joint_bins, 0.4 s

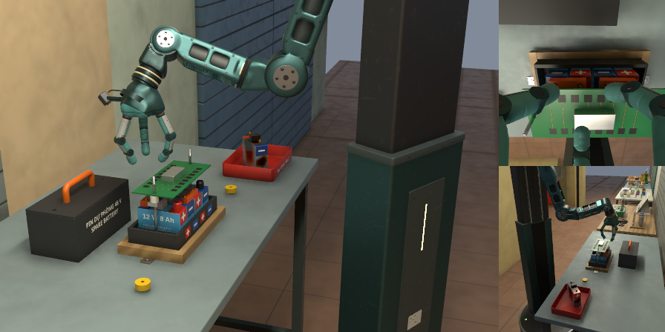R joints -43 11 99 29 -83 136, 336 307 971, -2 -2 -100, 0 -100 2, 54, tips 0 -35 152, 31 18 152, -31 18 152. Torso joints 841. Base. Camera -842 1039 1450, 71 -62 -35, -66 -75 0

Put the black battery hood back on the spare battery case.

120 179 48 127 160 120 93 128 128 128 128 128 128 128 128 128 128 128 128 128
